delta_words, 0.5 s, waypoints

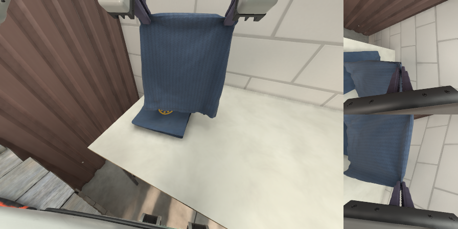R 156 38 399, 15 52 84, 9 -85 52, 6. L -76 40 442, 14 53 84, 9 -85 52, 7. Base. Head 8 46. Camera 484, 0 72 70, 100 0 0

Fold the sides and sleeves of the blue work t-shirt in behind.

R left 33 down 3 away 63 ccw 2 close 1 L left 31 down 3 away 76 tipaway 2 cw 3 tipright 1 close 1 B500500500 E500500
